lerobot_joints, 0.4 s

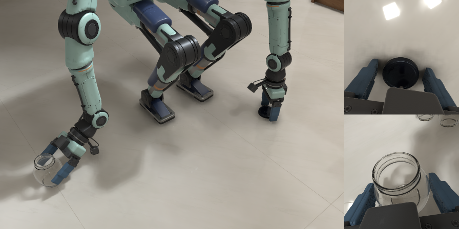R joints 61 118 9 38 17 -63 -3, 51 -553 50, 7 -88 -47, -100 -7 0, 94. L joints 15 105 -16 45 -8 12 57, 280 224 13, 0 0 -100, 86 -51 0, 82. Torso joints 9. Camera 862 -649 898, -60 44 -67, 61 79 -4
{"right_j1.pos": 60.8, "right_j2.pos": 117.7, "right_j3.pos": 9.1, "right_j4.pos": 38.4, "right_j5.pos": 17.2, "right_j6.pos": -62.9, "right_j7.pos": -2.7, "right_grip.pos": 100, "left_j1.pos": 14.7, "left_j2.pos": 105.5, "left_j3.pos": -16.4, "left_j4.pos": 45.0, "left_j5.pos": -7.7, "left_j6.pos": 11.6, "left_j7.pos": 56.7, "left_grip.pos": 87, "t1.pos": 9.3}

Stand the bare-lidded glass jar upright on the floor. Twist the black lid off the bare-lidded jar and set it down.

{"right_j1.pos": 60.9, "right_j2.pos": 113.5, "right_j3.pos": 9.0, "right_j4.pos": 49.2, "right_j5.pos": 16.9, "right_j6.pos": -68.8, "right_j7.pos": -0.9, "right_grip.pos": 100, "left_j1.pos": 13.6, "left_j2.pos": 102.5, "left_j3.pos": -16.7, "left_j4.pos": 50.4, "left_j5.pos": -7.5, "left_j6.pos": 9.4, "left_j7.pos": 57.0, "left_grip.pos": 87, "t1.pos": 9.3}
